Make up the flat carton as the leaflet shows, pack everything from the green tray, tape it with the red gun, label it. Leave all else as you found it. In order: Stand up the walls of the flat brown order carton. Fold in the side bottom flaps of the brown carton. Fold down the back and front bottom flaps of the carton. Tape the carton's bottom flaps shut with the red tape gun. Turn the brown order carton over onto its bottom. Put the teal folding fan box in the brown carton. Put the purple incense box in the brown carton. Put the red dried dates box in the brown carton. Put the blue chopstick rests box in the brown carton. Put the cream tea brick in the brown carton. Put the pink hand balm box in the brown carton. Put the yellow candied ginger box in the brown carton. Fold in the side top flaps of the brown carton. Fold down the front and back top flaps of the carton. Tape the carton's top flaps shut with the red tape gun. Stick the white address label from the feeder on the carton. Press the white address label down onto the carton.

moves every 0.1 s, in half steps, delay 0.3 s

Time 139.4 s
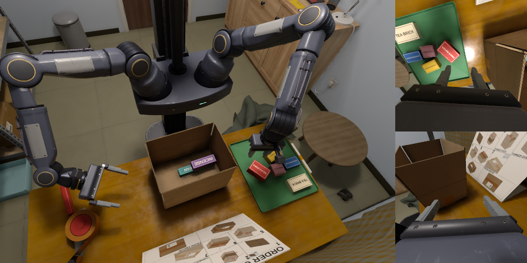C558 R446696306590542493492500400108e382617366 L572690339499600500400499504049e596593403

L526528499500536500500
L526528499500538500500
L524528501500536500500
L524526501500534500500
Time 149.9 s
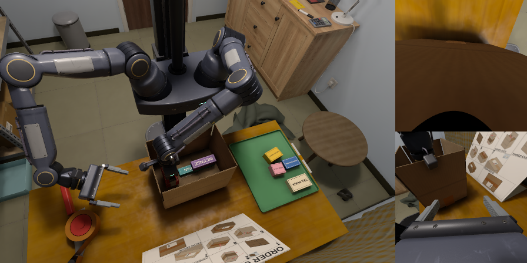C558 R445696306590542493492500400108e382616366 L483711330500600500464500593098e544617366

L500388504e507452522
L506390504500500500500
L532408506
L561428511
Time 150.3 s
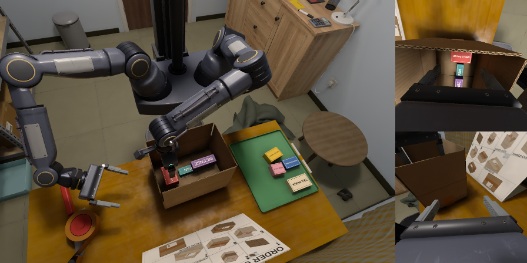C558 R445696306590542493492500400108e382617366 L483686330500600500464500593098e547605371

L589458513
L605488517
L611502516e586488534
L609504516500502500500e582494536
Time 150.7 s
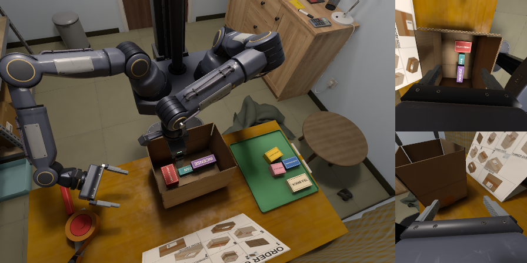C558 R445696306590542493492500400108e382616366 L492670331500600500464500593098e553597376

L609504516e576492542
L611502518e571490548
L609502516e563492549
L611504516e561494551
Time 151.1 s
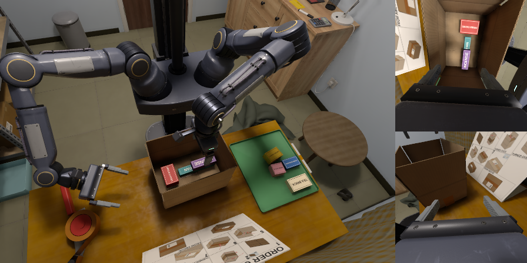C558 R446696306590542493492500400108e382617366 L519671335500600500465500594098e576592386

L611504518e557496551
L609506516500502500500
L609514516
L607524516
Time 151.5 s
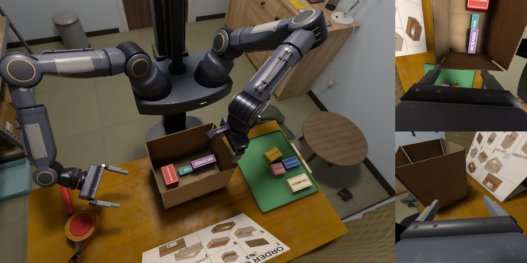C558 R445696306590542493492500400108e382617366 L541672338500600500465500594098e586591395

L603532517
L601540515
L599546515500502498500e537528526
L599550515e537532522
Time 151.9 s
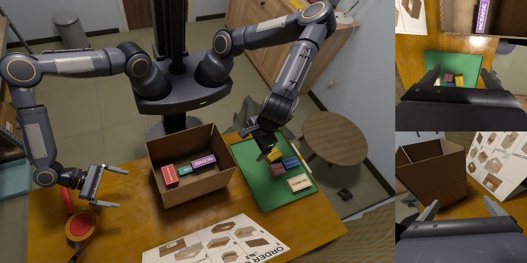C558 R445696306590542493492500400108e382617366 L567677341499600500466500594098e599591408

L597550515e535532520
L595548515
L597550515
L597548513
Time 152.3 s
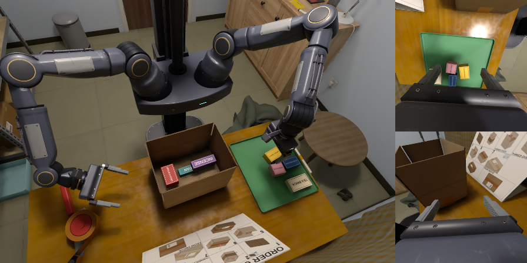C558 R446696306590542493492500400108e382617366 L589688344500600500467500594098e607598414

L595548515500502500500
L597548515
L593546513e527550511
L581540512
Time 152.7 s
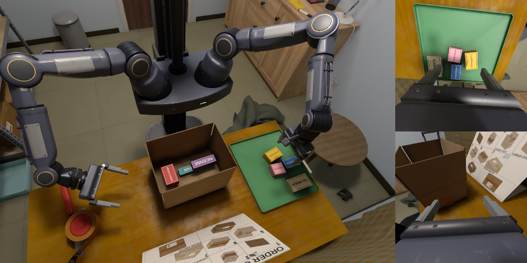C558 R446696306590542493492500400108e382617366 L610699347500600500467500594098e613605417

L555528509
L526512505
hold
L500498502
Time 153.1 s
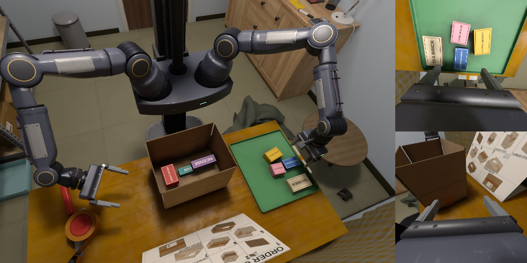C558 R446696306590542493492500400108e382617366 L627708349499600500467500595098e618614419

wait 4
L498500502
hold
hold
hold
L500514502500500500472
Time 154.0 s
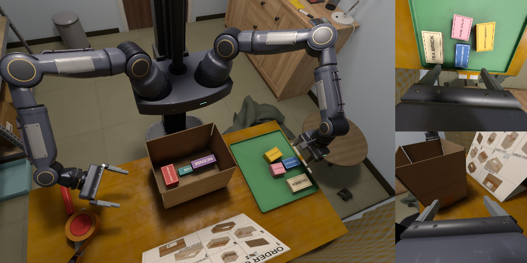C558 R446696306590542493492500400108e382617366 L628708349500600500467500595098e618615419

L500532502
L500540504
L500538504
L500536504
L500536504
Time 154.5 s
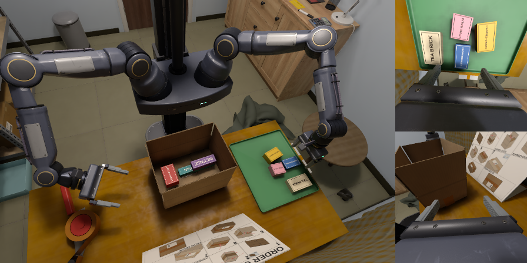C558 R446696306590542493492500400108e382617366 L628712349500600500467500595098e618617418

L500538504
L500540504
L502542502
L500540502e504532492
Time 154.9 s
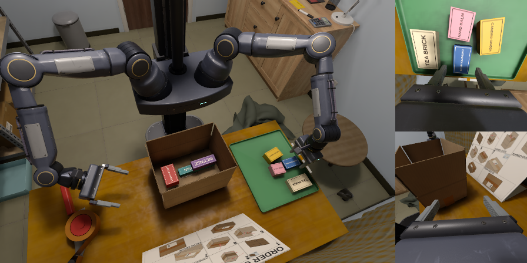C558 R446696306590542493492500400108e382617366 L628722350500600500467500595070e619623416

L498524502e504524498
L500506502
hold
hold
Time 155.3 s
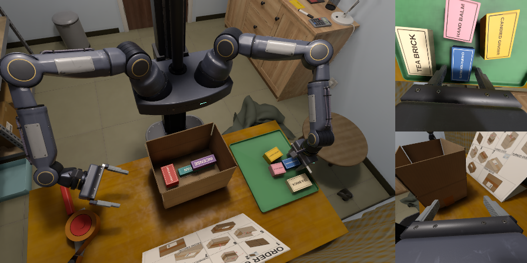C558 R446696306590542493492500400108e382617366 L628731350500600500468500595070e620628415

L500498502500502500497
hold
hold
hold
hold
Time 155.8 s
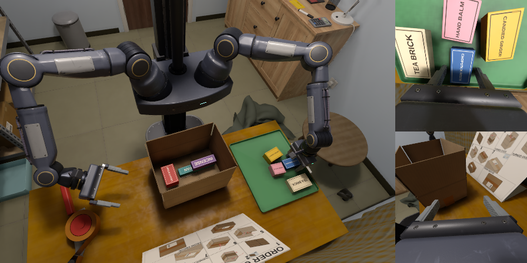C558 R446696306590542493492500400108e382617366 L628731350500600500468500595070e620628415

L500498500498500500497
hold
L500500502500500500497
hold
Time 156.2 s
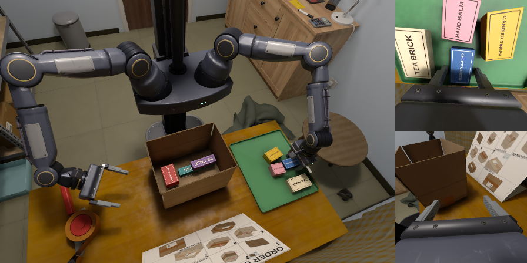C558 R446696306590542493492500400108e382617366 L628731350500600500468500595064e620628415

L500500502500500500497
L500498502
L500498502500500500497
hold
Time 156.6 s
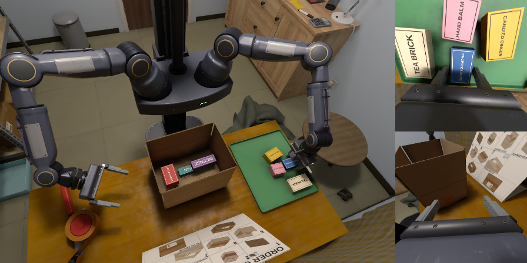C558 R446696306590542493492500400108e382617366 L628731350500600500468500595061e620629415

L500498502500500500497
hold
L498498502500500500497
hold
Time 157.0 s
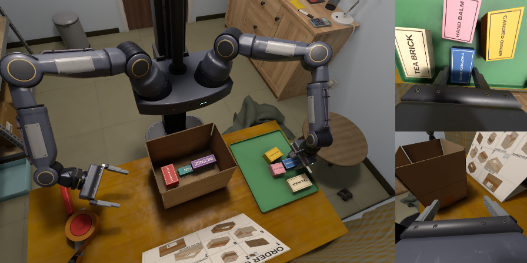C558 R446696306590542493492500400108e382617366 L628731350500600500468500595052e620628415

L500500502500500500497
hold
L500500502500500500497
hold
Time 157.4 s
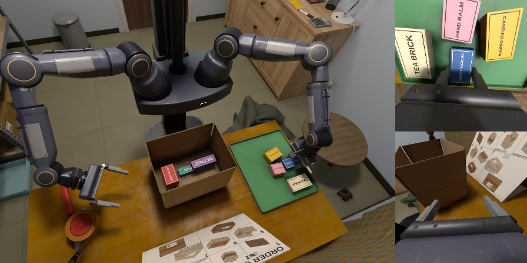C558 R446696306590542493492500400108e382617366 L628731350500600500468500595046e620628415

L500500502500500500497
L500474502
L498428500500498500497
L484398497500492500500
L464396496500484500500
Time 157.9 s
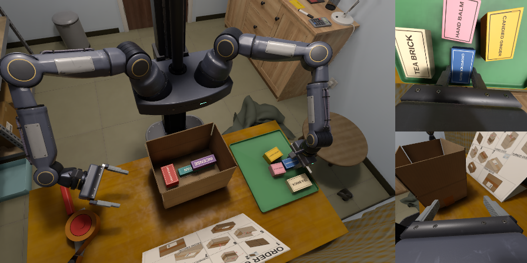C558 R446696306590542493492500400108e382617366 L628730350500600500468500595045e620628415

L441412491500474500500e480438503
L427432488500466500500
L419444486500462500500
L417450486500464500500
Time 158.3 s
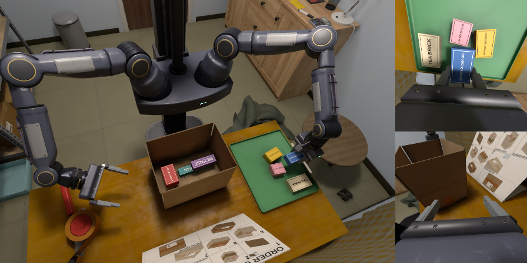C558 R446696306590542493492500400108e382617366 L623710349500600500460500592045e617615418

L417448486500464502500
L419448488500462502500
L419448488500462500500e469466484
L417448486500462500500
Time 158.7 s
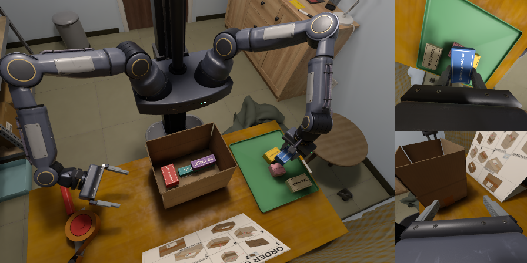C558 R446696306590542493492500400108e382617366 L602696345500600500433500575045e609601415

L419450486500462502500
L419448486500462502500
L415448486500460500500
L417452488500462500500
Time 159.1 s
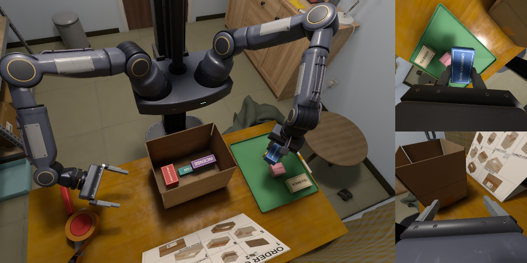C558 R446696306590542493492500400108e382617366 L584685342500600500415500552045e602593411

L415456486500462502500
L415462486500462502500e463488474
L411468485500462500500e460492468
L411476485500462500500e456494464
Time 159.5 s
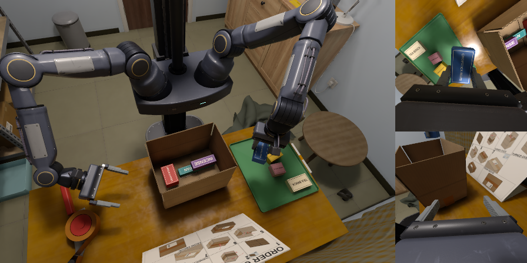C558 R446696306590542493492500400108e382617366 L566675339500600500403500525045e592586406

L407482485498462500500e452494462
L405488487498462500500e450498461
L407494485500462502500
L405504485500462502500
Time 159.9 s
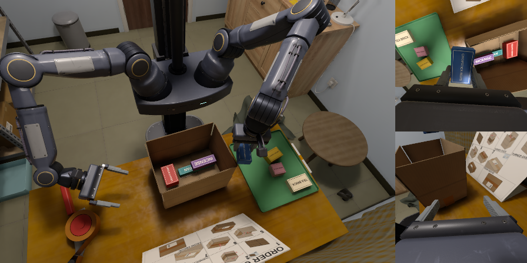C558 R446696306590542493492500400108e382617366 L548670335500600500400500499045e585585401

L421532488500468500500
L448568493498478500500
L474596497498488502500
L494604500e494548458
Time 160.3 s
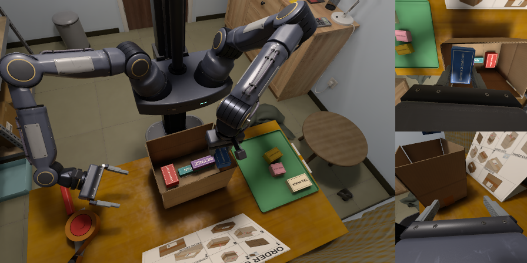C558 R445696306590542493492500400108e382617366 L525672331500600500405501469045e570586389

L502610502e496554458
L502610502e492556458
L500608502e488556461
L502606502e486560461
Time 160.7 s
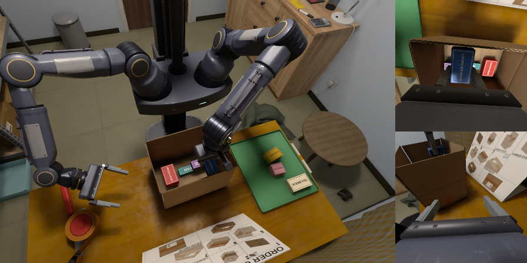C558 R446696306590542493492500400108e382616366 L521691330500600500407500464045e567592382

L502596502e486560467
L502584504e487554473
L502566504e489544479
L502544502e491532484
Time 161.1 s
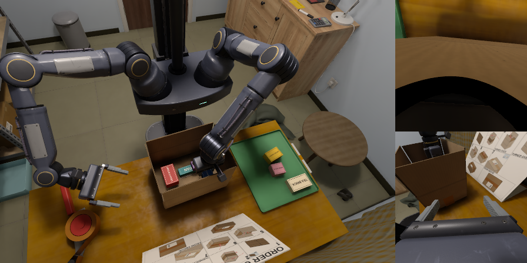C558 R445696306590542493492500400108e382616366 L521718330500600500407500464045e564608372

L500526502e493522490
Le496510496
L502500502
hold
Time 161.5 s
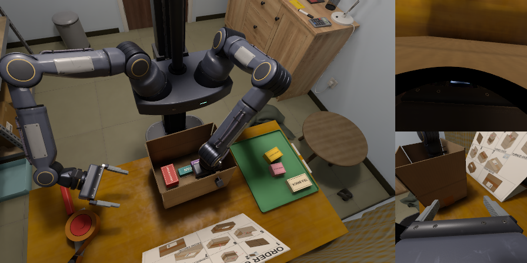C558 R445696306590542493492500400108e382616366 L521730330500600500407500464045e562615369

hold
hold
hold
L502498502
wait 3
L500498502500500498514
hold
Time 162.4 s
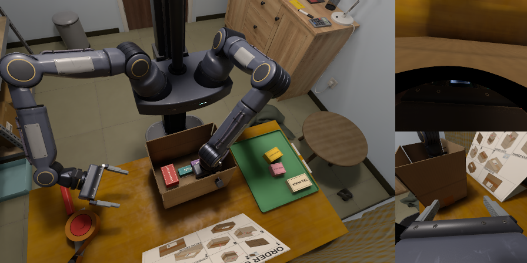C558 R445696306590542493492500400108e382617366 L522730330500600500407499464045e562616369

L500500502500500500500
hold
L502498502
hold
L502474504
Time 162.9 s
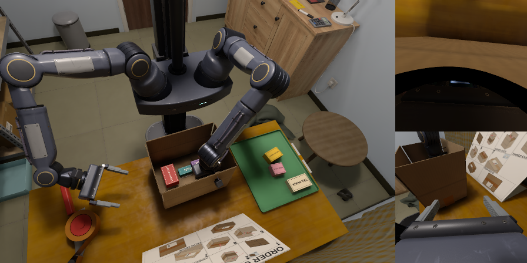C558 R445696306590542493492500400108e382617366 L522730330500600500407500464049e562616369

L500430504
L500400502
L500394502e520442533
L500392502e520448533
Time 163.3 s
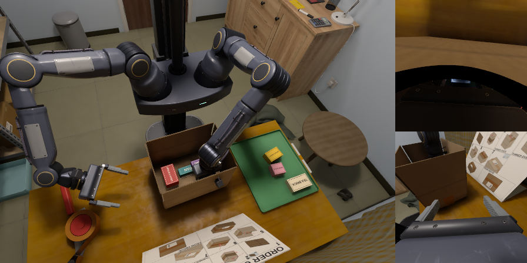C558 R446696306590542493492500400108e382617366 L522726330500600500407500464059e563611371

L502392502
L502392502
L500394504
L506398502500502500500
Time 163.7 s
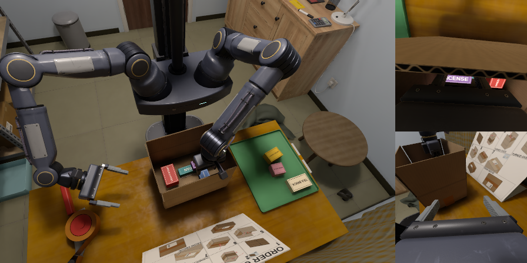C558 R446696306590542493492500400108e382617366 L522702330500600500407500464059e567597379

L520400501500508500500e518468535
L544422500500518500500
L572456498500528500500
L590484497502534500500
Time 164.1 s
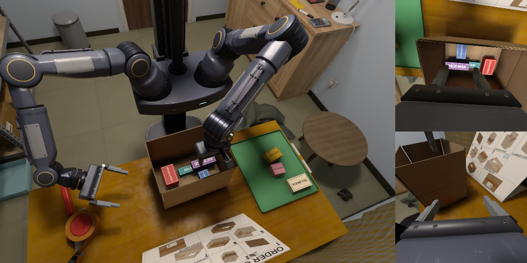C558 R445696306590542493492500400108e382617366 L522682330500600499406500465059e568589385

L594500497502536500500
L590506497500536500500
L594508497498538500500
L590512497500536500500e547522516
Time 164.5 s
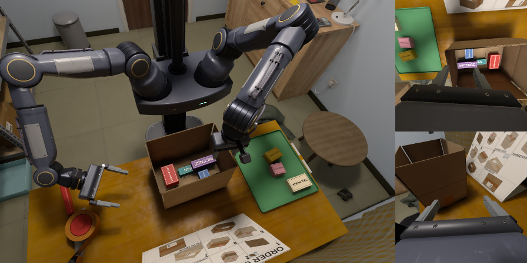C558 R446696306590542493492500400108e382617366 L536671330500600500401500483059e577587392

L588518497500536500500
L588526497500538500500
L586530498500538498500
L584534498500536498500
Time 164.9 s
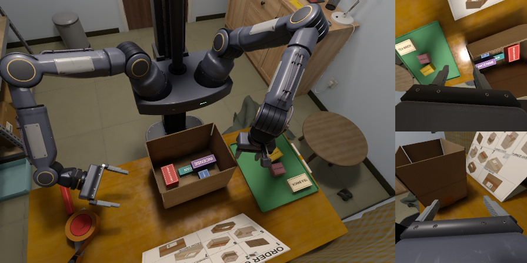C558 R445696306590542493492500400108e382617366 L558673328500600500401500515059e589591398

L582538498500536500500
L580540498498536500500
L582540498498536500500e536544504
L582538498500536500500
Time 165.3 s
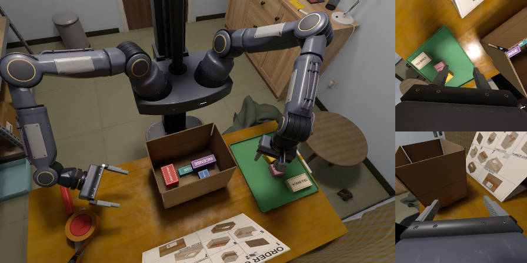C558 R445696306590542493492500400108e382617366 L575679327500600500408500539059e595595399

L582540498500536500500
L580540496498536498500
L582540498498538498500
L582540498500538500500
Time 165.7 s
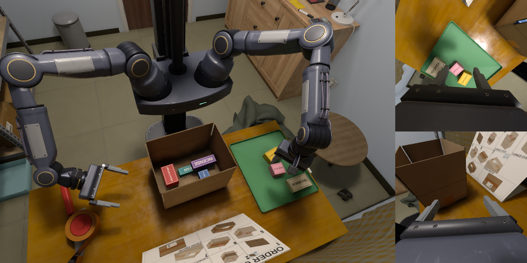C558 R446696306590542493492500400108e382617366 L593688326499600500422499563059e603605400

L580540498500536500500
L576538498500534498500
L576536498500534498500
L558526499498526500500
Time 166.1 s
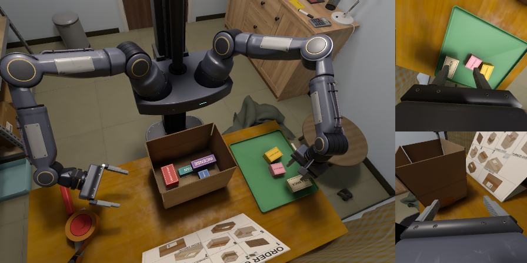C558 R446696306590542493492500400108e382617366 L613699325499600500445499584059e608617399

L532514500498516500500
L512504499
L502500500
hold
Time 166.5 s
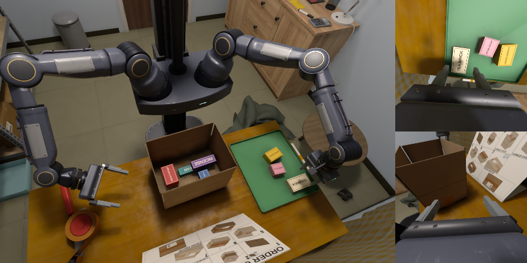C558 R446696306590542493492500400108e382617366 L628706324499600500465500594059e610625398

hold
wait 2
L498498502
hold
hold
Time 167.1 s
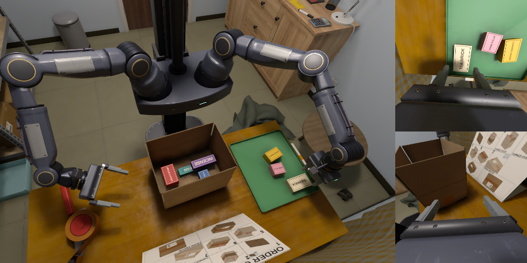C558 R446696306590542493492500400108e382617366 L628706324500600500466500594059e610626397

hold
L498516502500500500523
L498534504e504526496
L498540504e504530496
L500542504e502530492
L500540502
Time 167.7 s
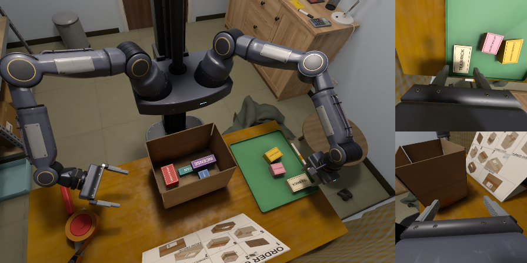C558 R446696306590542493492500400108e382617366 L628710324500600500466500594059e610628397

L498538502
L498538504
L498540504
L500540502
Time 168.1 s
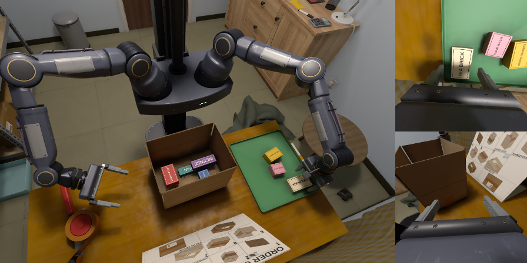C558 R446696306590542493492500400108e382617366 L628719324500600500466500594082e610633396

L498534502
L498518502
L500506502
hold
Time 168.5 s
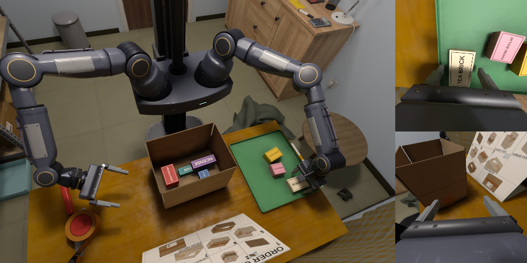C558 R446696306590542493492500400108e382617366 L627728325500600500466500594082e610639395

hold
L500498502500500500497
hold
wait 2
L500498502500500500497
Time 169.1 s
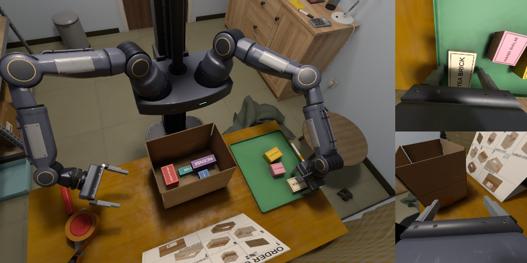C558 R446696306590542493492500400108e382617366 L628729325500600500466500594082e609639395

hold
L498498502500500500497
hold
L500498502500500500497
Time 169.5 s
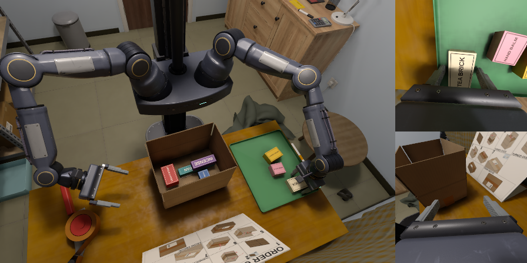C558 R446696306590542493492500400108e382617366 L628729325500600500466500594076e609639395

hold
L500500502500500500497
hold
L500498502498500500497
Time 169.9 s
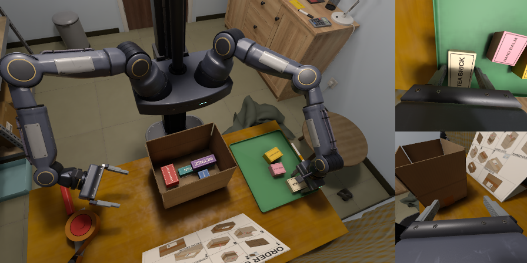C558 R446696306590542493492500400108e382617366 L627729325500600500466500594070e609639395

hold
L500498502500500500497
hold
L500498502500500500497
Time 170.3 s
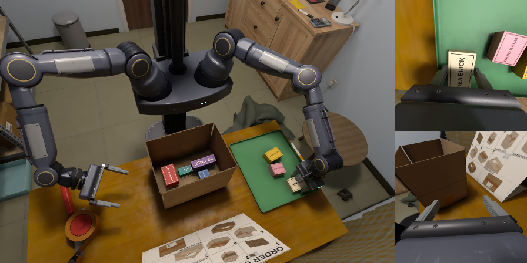C558 R446696306590542493492500400108e382617366 L627729325500600500466500594064e609639395

L500498502
L500498502500500500497
hold
L500492502500500500497
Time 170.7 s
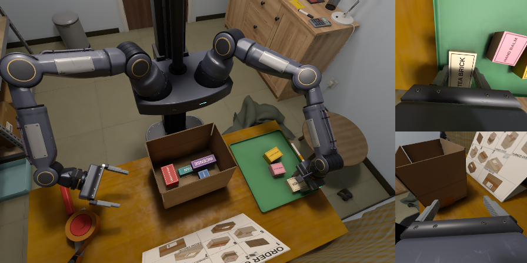C558 R446696306590542493492500400108e382617366 L627729325500600500466500594058e609639395

L498452502
L494408502
L474392503e503430518
L452402504e499434518
L432420506e493436516
L414430504e488442509
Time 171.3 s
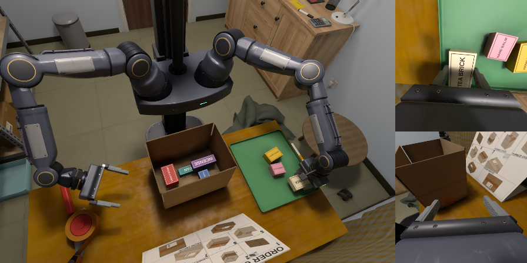C558 R446696306590542493492500400108e382617366 L626716325500600500466500594058e610628398

L408438505500498500500
L404438505
L408440507
L408440507
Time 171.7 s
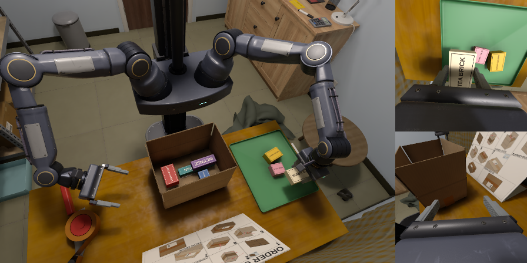C558 R446696306590542493492500400108e382617366 L610699325500600500466500594058e608614401

L408438505
L408440505e472466491
L408442507e471470489
L406442507e467470488
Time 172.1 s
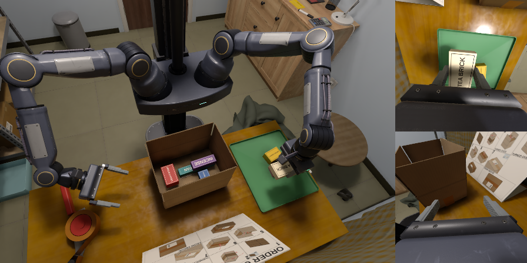C558 R446696306590542493492500400108e382617366 L589686326500600500466501594058e602603401

L402450507e463474482
L396458505e461480478
L394470506
L394480507500498500500
